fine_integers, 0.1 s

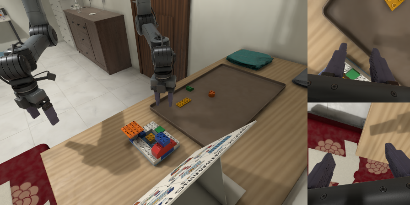R 483 -180 139, -1 0 -100, 50 87 -1, 94. L 416 281 90, 0 0 -100, 35 94 0, 44. Base. Camera 1018 210 560, -79 3 -61, 10 99 -7
48262,-17976,13912,-8125,-30305,72,9400,41623,28091,9045,-5619,-30890,50,4371,0,0,0

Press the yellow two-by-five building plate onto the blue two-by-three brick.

48282,-17963,13910,-8128,-30315,79,9400,38078,32301,7344,-10056,-29741,50,4371,6,-2,0
